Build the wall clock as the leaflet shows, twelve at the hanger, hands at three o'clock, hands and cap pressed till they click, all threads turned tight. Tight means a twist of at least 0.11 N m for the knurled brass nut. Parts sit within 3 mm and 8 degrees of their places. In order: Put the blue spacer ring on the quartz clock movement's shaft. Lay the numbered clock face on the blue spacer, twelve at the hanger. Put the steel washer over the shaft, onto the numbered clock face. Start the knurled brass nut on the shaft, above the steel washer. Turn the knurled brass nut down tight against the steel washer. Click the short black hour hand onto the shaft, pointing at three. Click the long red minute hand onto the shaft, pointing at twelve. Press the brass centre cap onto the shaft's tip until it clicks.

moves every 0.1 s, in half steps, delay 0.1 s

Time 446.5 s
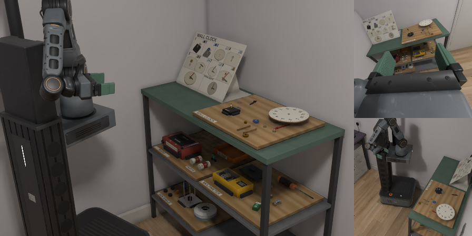C523 R433612611588509547547507412094e386553652

hold
B500500497
B500500488
B500500476
B500500463
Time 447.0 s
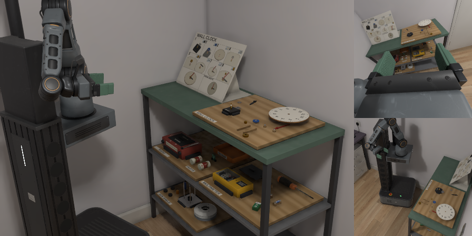C523 R431612609589509544544507410094e385553652

B500500453
B500500444
R498500498 B500500438
B500500432
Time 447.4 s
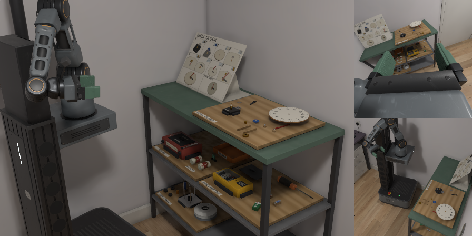C523 R422612602594509532531507405094e383553650

B500500426
B500500423
B500500422
B500500423
